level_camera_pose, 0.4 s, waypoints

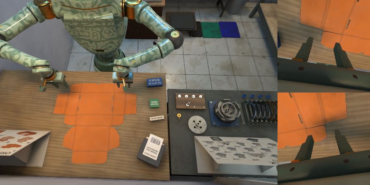R -469 880 443, 5 100 0, -100 5 1, 50. L -100 884 447, -4 100 1, -100 -4 1, 50. Base. Camera 984, -1 91 41, 100 1 0
R383720361505600500400505501050 L475721362496600501400496501050 B500500500

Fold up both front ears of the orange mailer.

R386730365509600499400509501045 L473731367491600501400491501045
